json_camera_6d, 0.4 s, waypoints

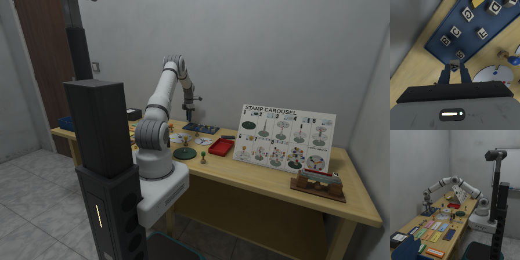R -45 -80 1411, -1 93 36, 40 34 -85, 23. Base. Camera 518, 1 -93 -37
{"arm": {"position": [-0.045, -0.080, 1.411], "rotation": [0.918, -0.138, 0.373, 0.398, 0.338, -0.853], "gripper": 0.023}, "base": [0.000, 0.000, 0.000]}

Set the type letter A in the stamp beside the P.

{"arm": {"position": [0.018, -0.097, 1.278], "rotation": [0.738, -0.235, 0.632, 0.674, 0.274, -0.686], "gripper": 0.000}, "base": [0.000, 0.000, 0.000]}
